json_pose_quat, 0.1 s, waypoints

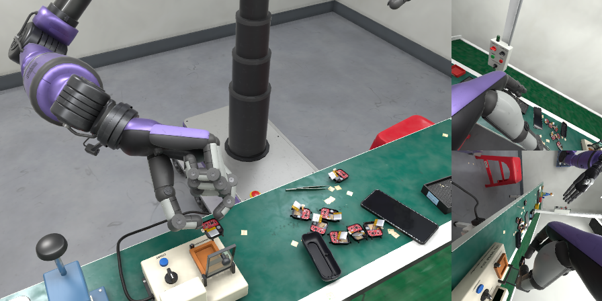R 766 -540 127, 81 2 -59, -2 100 1, 11, tips 29 55 196, 31 105 199, 11 79 110, -18 75 98, -39 73 89. L 661 93 367, 29 -77 -56, -83 -49 25, 168, tips 26 18 216, 37 -182 218, 7 -183 219, -22 -184 213, -49 -181 180. Camera 1243 -757 767, -67 35 -66, 47 89 0
{"right": {"position": [0.766, -0.540, 0.127], "rotation": [0.455, -0.005, 0.891, 0.010], "gripper": 0.011, "thumb": [0.029, 0.055, 0.196], "index": [0.031, 0.105, 0.199], "middle": [0.011, 0.079, 0.110], "ring": [-0.018, 0.075, 0.098], "little": [-0.039, 0.073, 0.089]}, "left": {"position": [0.661, 0.093, 0.367], "rotation": [0.322, 0.794, -0.388, 0.339], "gripper": 0.168, "thumb": [0.026, 0.018, 0.216], "index": [0.037, -0.182, 0.218], "middle": [0.007, -0.183, 0.219], "ring": [-0.022, -0.184, 0.213], "little": [-0.049, -0.181, 0.180]}}

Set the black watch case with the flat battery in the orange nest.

{"right": {"position": [0.771, -0.548, 0.110], "rotation": [0.454, -0.034, 0.890, 0.014], "gripper": 0.000, "thumb": [0.030, 0.064, 0.193], "index": [0.033, 0.095, 0.194], "middle": [0.011, 0.079, 0.109], "ring": [-0.018, 0.075, 0.097], "little": [-0.038, 0.073, 0.089]}, "left": {"position": [0.662, 0.093, 0.367]}}
